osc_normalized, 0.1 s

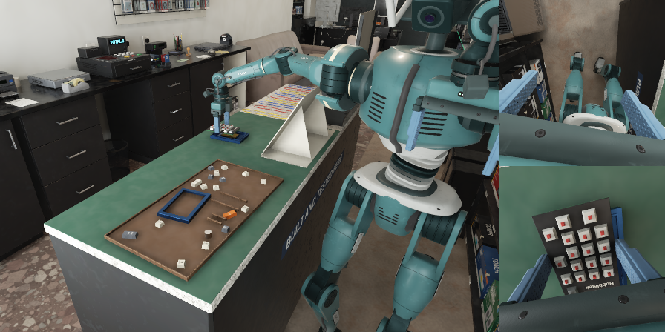R 13 -776 902, -1 0 -100, -93 -37 0, 83. L 320 148 1202, 0 0 -100, 0 -100 0, 110. Base. Camera 911 250 1440, -64 -61 -48, -70 72 2

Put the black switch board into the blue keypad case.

[-0.016, 0.018, -0.011, 0.000, 0.000, 0.000, -0.30, 0.000, 0.000, 0.000, 0.000, 0.000, 0.000, -1.00, 0.000, 0.000, 0.000]
